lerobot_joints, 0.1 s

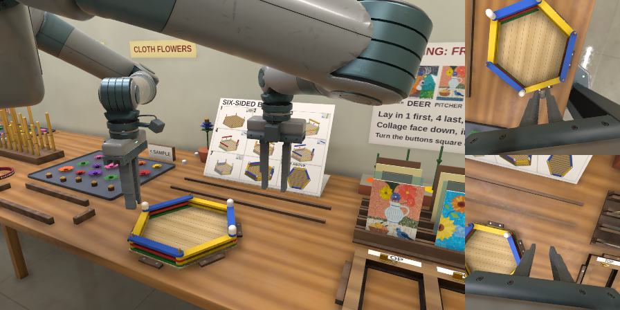R joints 69 40 -88 106 71 -83 37, 561 -199 122, 0 0 -100, 49 -87 0, 36. L joints 61 12 -106 132 55 -94 78, 278 0 92, 0 1 -100, -72 -69 0, 17. Torso joints 806. Base. Camera 50 -682 440, 59 74 -32, 78 -62 -1
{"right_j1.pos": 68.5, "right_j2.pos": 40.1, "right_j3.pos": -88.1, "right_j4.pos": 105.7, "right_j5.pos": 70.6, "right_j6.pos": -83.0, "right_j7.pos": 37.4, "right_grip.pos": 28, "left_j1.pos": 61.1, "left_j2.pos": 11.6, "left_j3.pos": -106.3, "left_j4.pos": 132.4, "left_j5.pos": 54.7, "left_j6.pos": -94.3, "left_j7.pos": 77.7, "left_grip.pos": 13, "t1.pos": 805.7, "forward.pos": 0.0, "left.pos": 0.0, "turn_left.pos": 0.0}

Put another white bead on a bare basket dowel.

{"right_j1.pos": 68.6, "right_j2.pos": 40.1, "right_j3.pos": -88.0, "right_j4.pos": 105.8, "right_j5.pos": 70.7, "right_j6.pos": -83.1, "right_j7.pos": 37.5, "right_grip.pos": 28, "left_j1.pos": 58.9, "left_j2.pos": 3.6, "left_j3.pos": -105.9, "left_j4.pos": 127.4, "left_j5.pos": 54.9, "left_j6.pos": -95.9, "left_j7.pos": 80.4, "left_grip.pos": 0, "t1.pos": 804.6, "forward.pos": 0.1, "left.pos": 0.0, "turn_left.pos": 0.0}
